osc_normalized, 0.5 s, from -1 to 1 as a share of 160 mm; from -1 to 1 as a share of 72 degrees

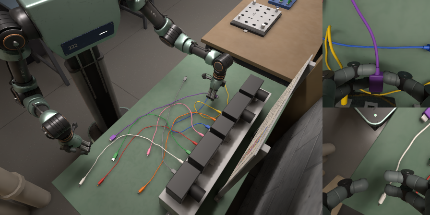R 331 -279 88, 0 0 -100, 64 76 0, 21, tips 0 -20 130, 12 18 130, -12 19 131. L 489 436 56, 3 -4 -100, -30 95 -5, 11, tips 0 16 129, 12 -8 130, -12 -15 130. Base. Camera 858 -216 954, -45 35 -82, 64 77 -2

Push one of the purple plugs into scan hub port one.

[0.000, 0.000, 0.000, 0.000, 0.000, 0.000, 0.66, 0.000, 0.000, 0.000, 0.000, 0.000, 0.000, 0.000, 0.000, 0.000, 0.251, 0.048, -0.153, 0.000, 0.002, -0.061, 1.00, 0.000, 0.000, 0.000, 0.000, 0.000, 0.000, 0.000, 0.000, 0.000, 0.000, 0.000, 0.000]
